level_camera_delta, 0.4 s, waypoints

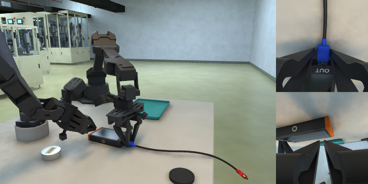R -142 262 625, 54 53 66, -75 -4 65, 7. L -30 295 590, 1 100 -2, -47 -1 -88, 25. Camera 309, 0 24 97, 100 1 0

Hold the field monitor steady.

R485465470500500500529 L506500502500500500510
